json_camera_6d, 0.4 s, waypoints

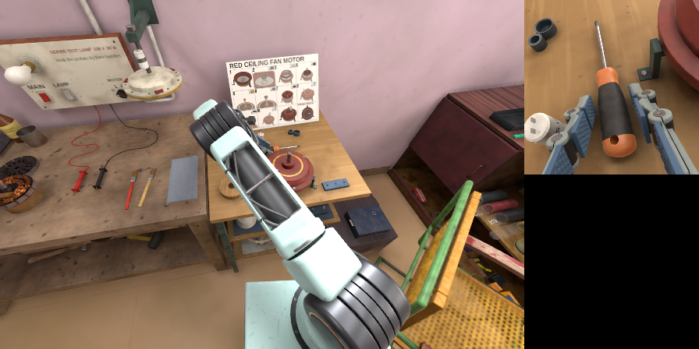R 19 -115 911, 69 31 65, 24 76 -61, 43. Base. Camera 668, 0 -62 -78
{"arm": {"position": [0.019, -0.115, 0.911], "rotation": [0.683, -0.573, -0.453, 0.236, 0.760, -0.605], "gripper": 0.043}, "base": [0.000, 0.000, 0.000]}

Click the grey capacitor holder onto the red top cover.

{"arm": {"position": [0.019, -0.124, 0.900], "rotation": [0.682, -0.574, -0.453, 0.236, 0.760, -0.606], "gripper": 0.043}, "base": [0.000, 0.000, 0.001]}
